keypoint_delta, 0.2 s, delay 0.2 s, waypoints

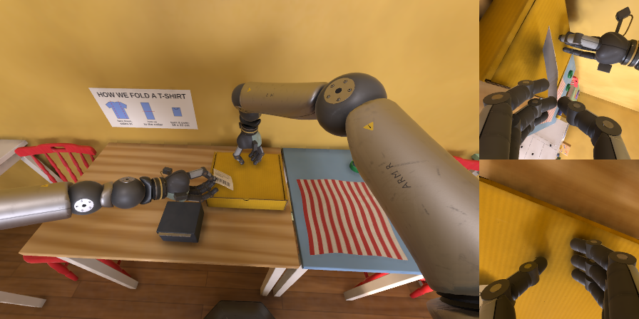R 34 544 524, -1 100 0, 92 1 39, 30, tips 0 -25 145, 23 23 146, 0 23 146, -23 23 147. L -89 473 360, 79 40 46, 29 -91 29, 0, tips 0 7 143, 23 -21 146, 0 -10 144, -23 -21 146. Base. Head 2 46. Camera 632, 0 72 69, 100 0 0

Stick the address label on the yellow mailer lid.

R501496501494499497502501499t500500500i500500500m500500500r500500499 L500498501501500499501500499t500500500i500500500m500500500r500500500 B500500500 E495504
